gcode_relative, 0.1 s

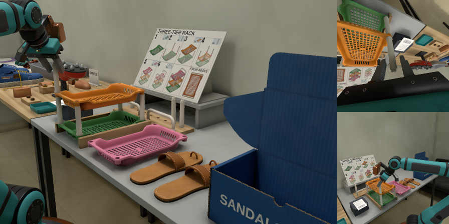R 242 212 1019, 39 46 -80, -76 65 0, 38. Base. Camera 91 -925 1195, 44 85 -29, 89 -46 1

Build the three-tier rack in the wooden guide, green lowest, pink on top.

G91 G1 X4.8 Y5.6 Z3.3 A0.1 B-0.1 C-0.4 S37.9
